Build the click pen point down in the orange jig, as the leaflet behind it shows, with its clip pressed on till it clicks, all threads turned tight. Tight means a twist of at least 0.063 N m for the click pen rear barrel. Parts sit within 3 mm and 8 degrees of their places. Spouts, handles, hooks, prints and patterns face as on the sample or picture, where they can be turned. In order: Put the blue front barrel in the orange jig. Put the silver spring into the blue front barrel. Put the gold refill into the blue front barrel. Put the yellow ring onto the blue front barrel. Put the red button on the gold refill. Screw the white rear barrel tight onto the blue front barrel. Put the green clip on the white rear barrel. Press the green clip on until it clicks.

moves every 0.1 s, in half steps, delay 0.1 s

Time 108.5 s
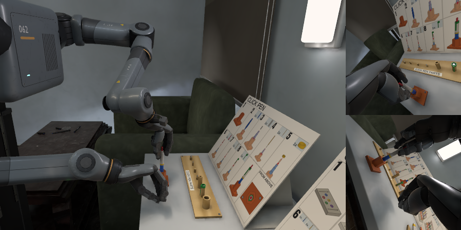C518 R491600389556582487574458552000t517541623i524552624m506550624r487551621e364561356 L492586426500600500447500415016t517470623i525437625m506437625r487460567e469494483

L500500500500506500500t500496500i499506500m500505500
L500500500500506500500t500496500i499506500m500505500
L500500500500512500500t500496500i499506499m500505500
L500500500500542498500t500501500i500501499m500505500
L500500500500574498500t500495499i500504499m500501499e496464533
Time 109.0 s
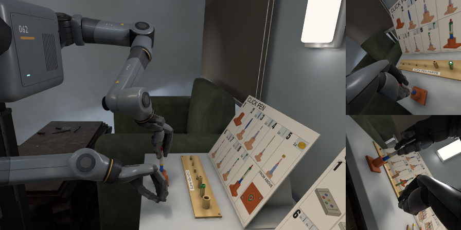C518 R491600389556582487574458552000t517541623i524552624m506550624r487551621e364561356 L493586426500600500441500419005t517466624i524444626m506445625r487460567e469493484

L498500502500586500500t501488496i499507497m500503497r500500497
L498500500500588500500t501481493i499511496m500505496e489460548
L498500500498590500500t501482493m500507496r500500497
L500498500498590500500i499512496m500506497r500500497e479464555
L500498500498590500500r500500497
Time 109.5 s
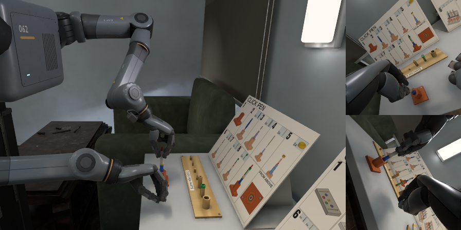C518 R491600389556582487574458552000t517541623i524552624m506550624r487551621e364561356 L492586426500600501401500484001t519463623i524444625m506447623r487460564e467483495

L500496500498590500500t498485495i499514495m500505498r500500497e471492565
L502496500498590498500m500504498r500500497
L502496498498590498500
L502496498498590500500t496485494m500502499r500499497
L504496497498590500500
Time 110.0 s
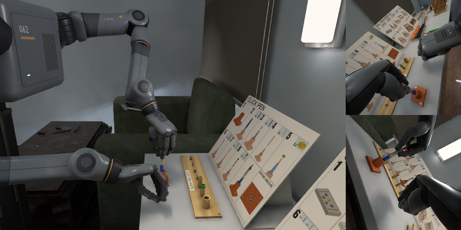C518 R491600389556582487574458552000t517541623i524552624m506550624r487551621e364561356 L492586427500600501423500564000t521462623i524444626m506450622r487460559e460479509

L504496497498590500500t495486494i499515494m500499500
L502496498498590500500r500499499e511504480
L501496496500590500500
L503496495500590500500i499517493m500497501r500499499
L503496494500588502500e524520454
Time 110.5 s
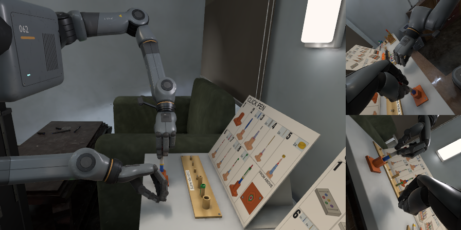C518 R491600389556582487574458552000t517541623i524552624m506550624r487551621e364561356 L492586427501600500498500600000t519461622i524442626m506452621r487458557e461479507

L501496494500590502500
L501496494500590500500i499515494m500496502
L499496494498584500500
L499496494500552502500i499518493m500496503
hold
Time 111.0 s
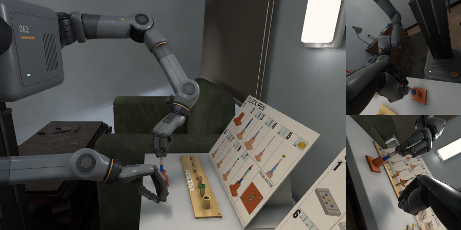C518 R491601389556582487574458552000t517541623i524552624m506550624r487551621e364561356 L493586427500600500572500569000t517461622i524442626m506451621r486457556e467485493

R498498502 L497496494500502500500
hold
hold
Lt499490497i499514495m500497502
Lt500497499i500505498m500499500
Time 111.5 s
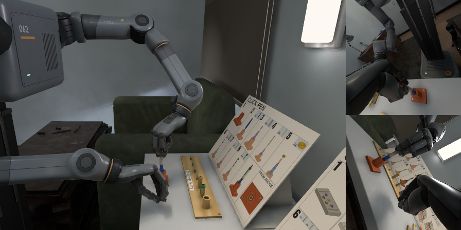C518 R491600389556582487574458552000t517541623i524552624m506550624r487551621e364561356 L493586427500600500578500563000t517461622i524442626m506451622r486457556e468486491

Lt500501500i500499500
L499498494i500499500m500498500
R500500498 Lt500501500i500499500
Lt500502500i500499500m500496501
Lt500506500i501495499m500490501r500501502
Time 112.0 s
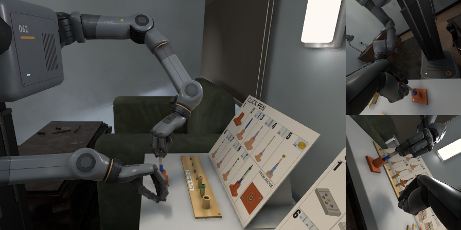C518 R491600389556582487574458552000t517541623i524552624m506550624r487551621e364561356 L492586427500600500577500563002t517464623i525439627m506451622r486457556e468486490

L500500500t500512501i501488498m500480502r500501505
Lt500512501i501489498m500482502r500502506
Lt500507500i501495499m500490501r500502506
Lt500502500r500501505
Li500502500r500500504
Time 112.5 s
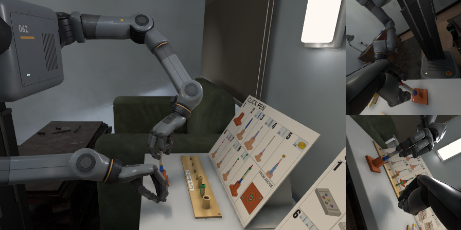C518 R491600389556582487574458552000t517541623i524552624m506550624r487551621e364561356 L493586426500600500577500563030t517476623i526428624m506430624r487460562e468486490

L500498500500494500500
L500490500500460500500
L500482500500422500500
L498478502500404500500e470458573
L498478500500400500500
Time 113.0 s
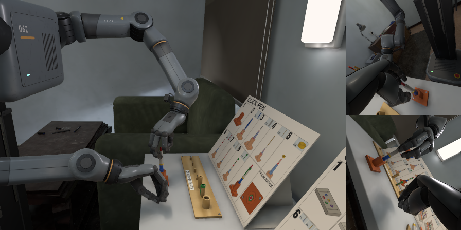C518 R491601389556582487574458552000t517541623i524552624m506550624r487551621e364561356 L493584426500600500555500583029t517476623i526430624m506430624r487460566e466483498

L498478498500400500500t500501500
L500478498500402500500
L500478498500402500500
L498480500500408500500
L498488502502444500500
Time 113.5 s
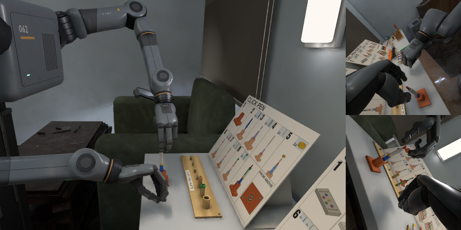C518 R491600389556582487574458552000t517541623i524552624m506550624r487551621e364561356 L493578426500600500465500594030t516477623i526430624m506430624r487460566e458471509

L498498502502482500500
L500502500
hold
hold
hold
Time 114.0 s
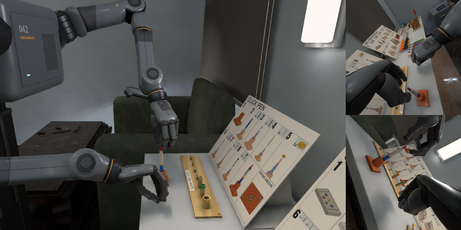C518 R491601389556582487574458552000t517541623i524552624m506550624r487551621e364561356 L492576427500600500443499582030t516477623i526430624m506430624r487460566e458467508

Li500498501
Lt500508502i501490503m500508496
Lt500521502i502477502m500518480
Lt501530499i503473499m500524462
Lt500527496i502476496m500516460
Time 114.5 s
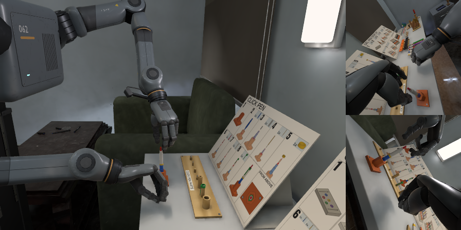C518 R491600389556582487574458552000t517541623i524552624m506550624r487551621e364561356 L492576426500600500443499582040t516486625i527418627m506440617r487460566e458467508

Lm500505476
Lt500508498m500502491
Lm500501495
hold
hold
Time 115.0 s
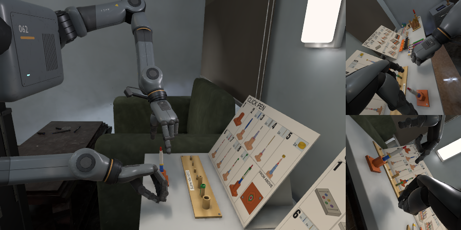C518 R491600389556582487574458552000t517541623i524552624m506550624r487551621e364561356 L492576426500600500443499582071t517513622i529395623m506457577r487460566e458467508

hold
L517508490500498500500t500495502i499511502
L535516477t500489502i498516501
L552524467500496500500t500488501i499515498
L565530461500494500500t500488501i499511492
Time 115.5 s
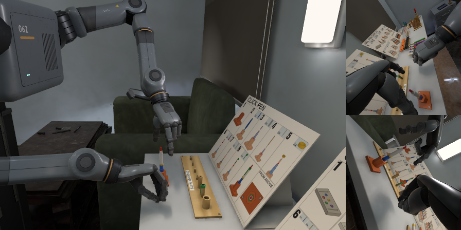C518 R491600389556582487574458552000t517541623i524552624m506550624r487551621e364561356 L496578424500600501442499582062t517509623i528405625m506457575r487460566e460469505

L571534458500494498500i499511485
L573536456498494498500t500497499i499511487
L575536455t500498496i499510493
L573536456500496498500t500494491i499510498
L565542461500494498500t500489485
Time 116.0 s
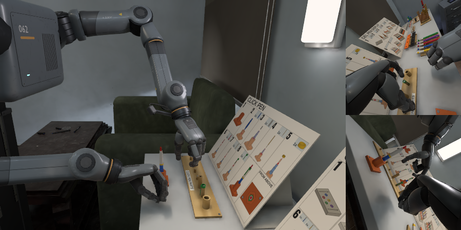C518 R491600389556582487574458552000t517541623i524552624m506550624r487551621e364561356 L515588413499600500439500579039t517496624i527425609m506457575r487460566e468480490

L552550468500494498500t500490486i499505499
L532546481t500491492i500504500
L513536494t500490497
L504520499t500489499
Lt500499499i500502499
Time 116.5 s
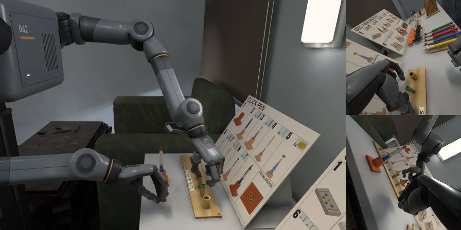C518 R491600389556582487574458552000t517541623i524552624m506550624r487551621e364561356 L527599406500600500436500577019t517481608i526434609m506457575r487460566e470493478

Lt500502500i500501500
Lt500499500
hold
L500502502t500495500
L498512502t500498499i500503499
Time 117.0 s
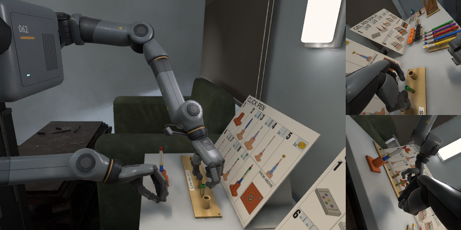C518 R491600389556582487574458552000t517541623i524552624m506550624r487551621e364561356 L527600406500600500436500577013t517475608i526435609m506457575r487460566e470494478

L498522500t500498500i500499500
L498516500i500499500
hold
L500500500
hold
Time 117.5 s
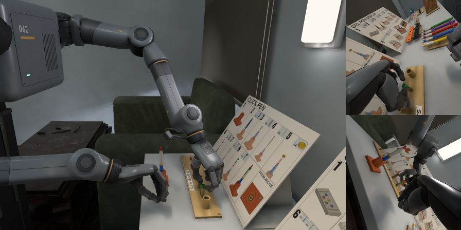C518 R491600389556582487574458552000t517541623i524552624m506550624r487551621e364561356 L527603406501600500436500577010t517472608i526435609m506457575r487460566e470497478

Lt500498500i500503500
Lt500496500i500505500
Lt500496500
Lt500497500i500505500
Lt500498500i500505500
Li500505500
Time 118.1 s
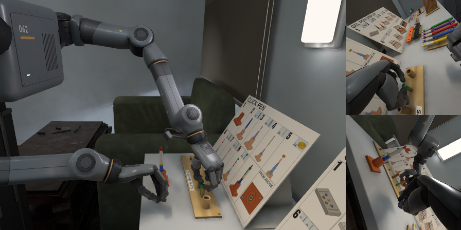C518 R491600389556582487574458552000t517541623i524552624m506550624r487551621e364561356 L527603406500600500436500577003t517468608i525440609m506457575r487460566e469497478

Lt500497500i500505500
Lt500499499i500502499
Lt501497498i500502498m500500498r500500498
Lm500500497r500500497
L500498500t501495498i500505498m500500497
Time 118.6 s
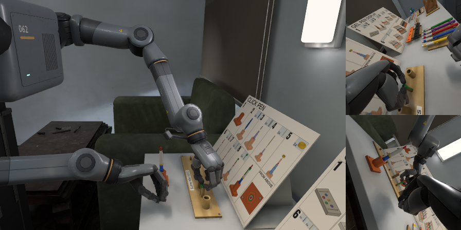C518 R491600389556582487574458552000t517541623i524552624m506550624r487551621e364561356 L527603406501600500436500577001t517468608i525444609m506457574r487460566e470497478

L500484500m500500497r500500497
L500468500m500500497r500500497
L498456502m500500497
L492452503m500500497r500500497
L476448515m500500497
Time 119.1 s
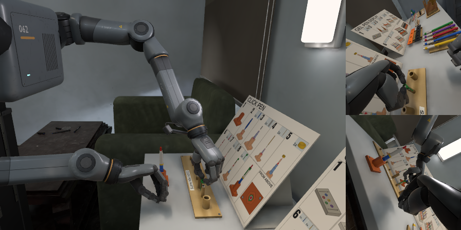C518 R491600389556582487574458552000t517541623i524552624m506550624r487551621e364561356 L527597406501600500436500577000t517467607i525444609m506457569r487460561e470491479

L454446529
L437444539m500499498r500499498
L427446544t501494498i500506497m500499498
L426446547t501493497i499507496m500499498e472434556
L425446545t501492497m500499498r500499499
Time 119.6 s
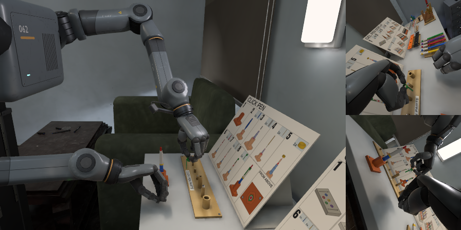C518 R491600389556582487574458552000t517541623i524552624m506550624r487551621e364561356 L514582414501600500436501577001t517467608i525445609m506456565r487459558e466475492

L425448545t501491496i499508495
L429454542t502490495i500509494r500499499
L446478534
L467504523t502490496
L485522510t502491496i500508495
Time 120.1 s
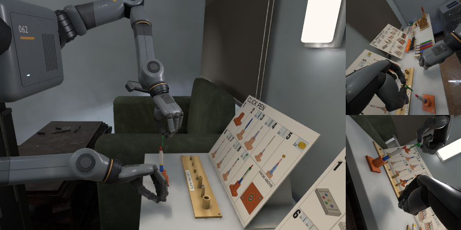C518 R491600389556582487574458552000t517541623i524552624m506550624r487551621e364561356 L495570425501600499436501577001t517467608i525445609m506455564r486458556e457462506

L496528503t501494498i499505497
L500518500500500502500t501495498
L500506500
Lr500500501
Lm500501501
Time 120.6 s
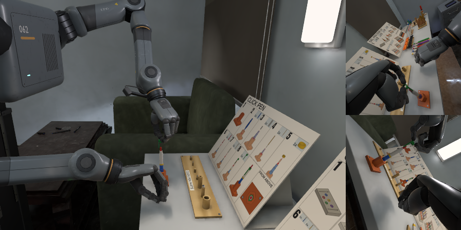C518 R491600389556582487574458552000t517541623i524552624m506550624r487551621e364561356 L493575426500600500436500577001t517467608i525445609m506455564r486458556e458466507

hold
L500502500500496500500
L498502500500492502500
L496502501500490502500
L498502500502490500500
